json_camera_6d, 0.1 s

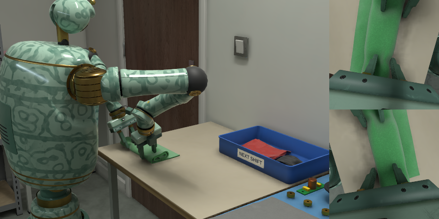R -65 170 1778, 4 76 65, 81 -40 43, 46. L -138 140 1886, 40 91 11, -81 41 -42, 36. Base. Camera 1491, -2 -96 -28
{"right": {"position": [-0.065, 0.170, 1.778], "rotation": [-0.587, -0.507, 0.631, 0.809, -0.403, 0.428], "gripper": 0.046}, "left": {"position": [-0.138, 0.140, 1.886], "rotation": [0.431, -0.081, -0.898, -0.809, 0.407, -0.425], "gripper": 0.036}, "base": [0.000, 0.000, 0.000]}

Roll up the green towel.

{"right": {"position": [-0.061, 0.169, 1.781], "rotation": [-0.589, -0.506, 0.630, 0.807, -0.410, 0.425], "gripper": 0.022}, "left": {"position": [-0.134, 0.140, 1.889], "rotation": [0.439, -0.082, -0.895, -0.804, 0.409, -0.432], "gripper": 0.026}, "base": [0.000, 0.000, 0.000]}
